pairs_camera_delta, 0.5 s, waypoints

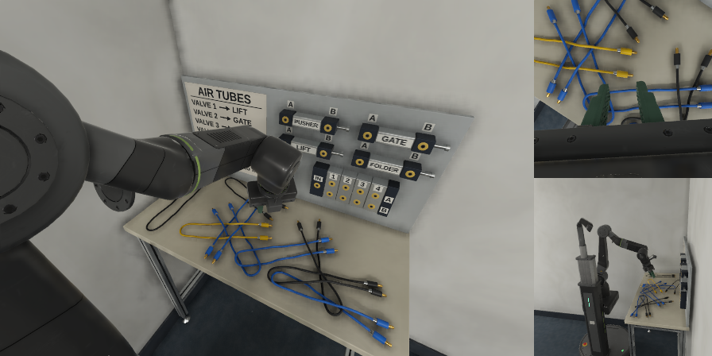R 2 80 624, -9 49 87, 98 -11 16, 32. Base. Head -63 37. Camera 1417, 0 -80 -60

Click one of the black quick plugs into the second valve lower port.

position x=+100 y=+34 z=+88 rotation rx=+1.2 ry=+1.9 rz=+1.1 | base forward=+0 left=+0 turn_left=+0.1 | head pan=+0.1 tilt=+0.0
